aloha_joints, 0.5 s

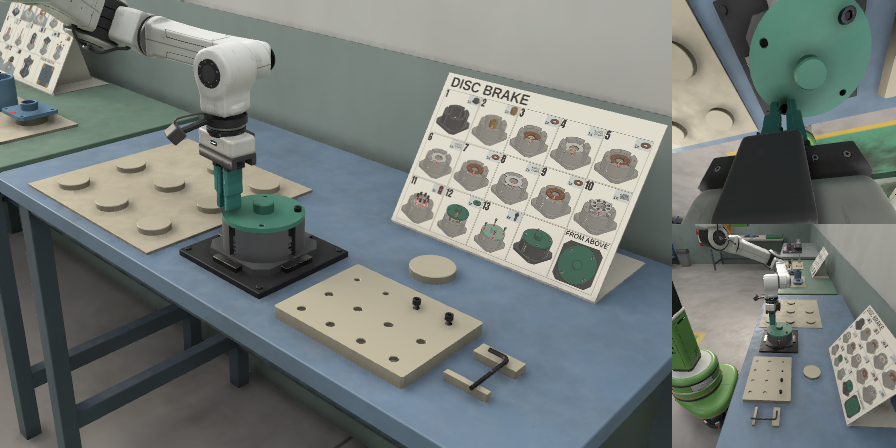R joints -46 67 109 123 -61 -88 -76, 608 -112 99, 0 0 -100, -8 -100 0, 12. Torso joints 565. Base. Camera -156 -1061 641, 66 61 -43, 69 -73 3
[-0.804, 1.169, 1.899, 2.143, -1.060, -1.530, -1.333, 0.13, 0.565, 0.000, 0.000, 0.000]

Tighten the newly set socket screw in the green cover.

[-0.690, 1.370, 2.017, 2.130, -1.153, -1.315, -0.339, 0.00, 0.566, 0.000, 0.000, 0.000]
